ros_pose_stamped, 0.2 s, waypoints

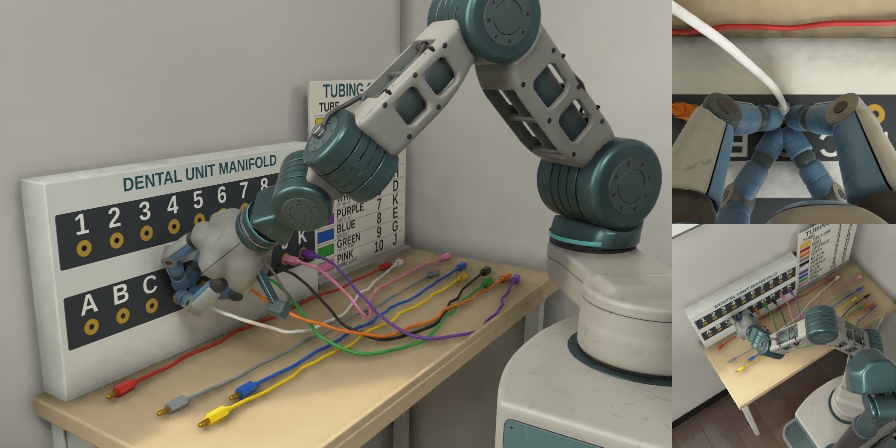R 609 161 923, 81 0 -59, 42 71 57, 4, tips 0 -15 155, 15 0 155, 0 8 152, -10 0 153. Camera -71 745 1212, 58 -79 -23, -81 -59 -1
pose: {position: {x: 0.6094, y: 0.1610, z: 0.9233}, orientation: {x: 0.341, y: 0.825, z: 0.173, w: 0.417}}
gripper: {position: 0.0043}
thumb: {thumb_x: 0.0000, thumb_y: -0.0150, thumb_z: 0.1552}
index: {index_x: 0.0149, index_y: 0.0000, index_z: 0.1554}
middle: {middle_x: 0.0000, middle_y: 0.0084, middle_z: 0.1523}
ring: {ring_x: -0.0099, ring_y: 0.0000, ring_z: 0.1525}

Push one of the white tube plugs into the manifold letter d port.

pose: {position: {x: 0.6073, y: 0.1606, z: 0.9234}, orientation: {x: 0.342, y: 0.822, z: 0.173, w: 0.422}}
gripper: {position: 0.0279}
thumb: {thumb_x: 0.0000, thumb_y: -0.0250, thumb_z: 0.1571}
index: {index_x: 0.0250, index_y: 0.0000, index_z: 0.1573}
middle: {middle_x: 0.0000, middle_y: 0.0246, middle_z: 0.1573}
ring: {ring_x: -0.0246, ring_y: 0.0000, ring_z: 0.1575}
